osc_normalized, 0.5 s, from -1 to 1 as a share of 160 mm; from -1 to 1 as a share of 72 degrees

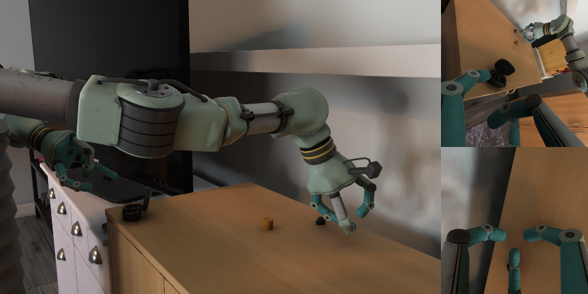R 743 -421 911, 44 -13 -89, -85 26 -46, 30, tips 0 -23 133, 20 11 133, -20 11 133. L 383 -45 984, 57 -75 -34, 20 -28 94, 72, tips 0 -29 102, 45 -26 146, -45 -26 146. Camera 142 -947 1215, 50 84 -20, 86 -52 -1

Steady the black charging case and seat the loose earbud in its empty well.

[-0.022, 0.353, 0.018, 0.016, 0.061, 0.059, 0.57, 0.000, 0.000, 0.000, 0.000, 0.000, 0.000, 0.000, 0.000, 0.000, 0.000, 0.000, 0.000, 0.000, 0.000, 0.000, -0.02, 0.000, 0.000, 0.000, 0.000, 0.000, 0.000, 0.000, 0.000, 0.000]
